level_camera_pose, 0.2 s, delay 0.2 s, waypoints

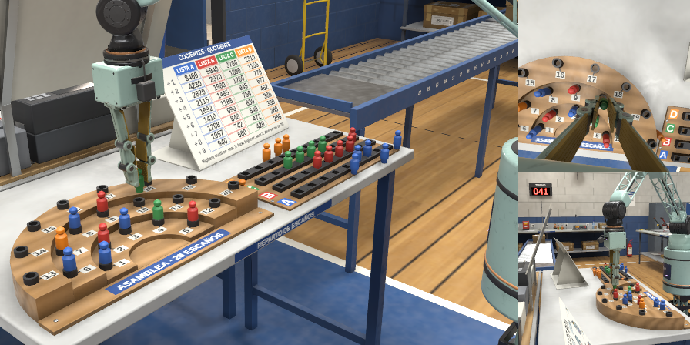R -255 538 1281, 2 100 1, 64 -2 76, 20. Base. Camera 1487, 0 39 92, 100 0 0
R436635570502600501564498576020 B500500500

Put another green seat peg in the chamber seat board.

R436637570500600500564500576011 B500499500
